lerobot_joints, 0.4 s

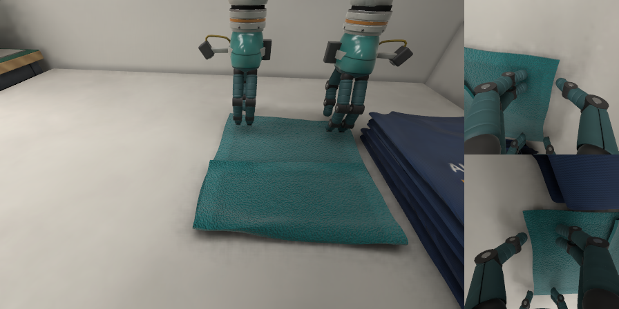R joints 84 35 -77 57 -92 79 38, 579 -154 828, -4 1 -100, -100 0 4, 45, tips 0 -32 146, 12 31 146, -12 31 146. L joints 88 10 -67 28 79 -83 -144, 588 22 827, -4 -1 -100, 100 1 -4, 45, tips 0 32 146, 12 -30 147, -12 -31 147. Torso joints 477. Base. Head 6 40. Camera 193 9 1039, 76 8 -64, 10 -99 0
{"right_j1.pos": 83.7, "right_j2.pos": 35.4, "right_j3.pos": -77.3, "right_j4.pos": 57.0, "right_j5.pos": -91.6, "right_j6.pos": 78.6, "right_j7.pos": 38.3, "right_grip.pos": 36, "right_thumb_x.pos": 0.0, "right_thumb_y.pos": -31.9, "right_thumb_z.pos": 145.5, "right_index_x.pos": 11.5, "right_index_y.pos": 30.6, "right_index_z.pos": 146.4, "right_middle_x.pos": -11.5, "right_middle_y.pos": 30.6, "right_middle_z.pos": 146.3, "left_j1.pos": 87.8, "left_j2.pos": 9.6, "left_j3.pos": -67.0, "left_j4.pos": 28.5, "left_j5.pos": 78.8, "left_j6.pos": -82.9, "left_j7.pos": -144.3, "left_grip.pos": 36, "left_thumb_x.pos": 0.0, "left_thumb_y.pos": 32.1, "left_thumb_z.pos": 145.7, "left_index_x.pos": 11.5, "left_index_y.pos": -30.4, "left_index_z.pos": 146.6, "left_middle_x.pos": -11.5, "left_middle_y.pos": -30.5, "left_middle_z.pos": 146.5, "t1.pos": 476.9, "forward.pos": 0.0, "left.pos": 0.0, "turn_left.pos": 0.0, "pan.pos": 5.8, "tilt.pos": 40.1}

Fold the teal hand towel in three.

{"right_j1.pos": 83.2, "right_j2.pos": 34.8, "right_j3.pos": -77.5, "right_j4.pos": 56.4, "right_j5.pos": -91.8, "right_j6.pos": 78.0, "right_j7.pos": 38.1, "right_grip.pos": 36, "right_thumb_x.pos": 0.0, "right_thumb_y.pos": -31.7, "right_thumb_z.pos": 145.5, "right_index_x.pos": 11.5, "right_index_y.pos": 31.3, "right_index_z.pos": 146.2, "right_middle_x.pos": -11.5, "right_middle_y.pos": 30.8, "right_middle_z.pos": 146.0, "left_j1.pos": 87.5, "left_j2.pos": 8.9, "left_j3.pos": -67.0, "left_j4.pos": 27.1, "left_j5.pos": 78.6, "left_j6.pos": -82.2, "left_j7.pos": -145.1, "left_grip.pos": 36, "left_thumb_x.pos": 0.0, "left_thumb_y.pos": 32.0, "left_thumb_z.pos": 145.7, "left_index_x.pos": 11.5, "left_index_y.pos": -31.0, "left_index_z.pos": 146.5, "left_middle_x.pos": -11.5, "left_middle_y.pos": -31.4, "left_middle_z.pos": 145.8, "t1.pos": 476.9, "forward.pos": 0.0, "left.pos": 0.0, "turn_left.pos": 0.0, "pan.pos": 5.8, "tilt.pos": 40.1}
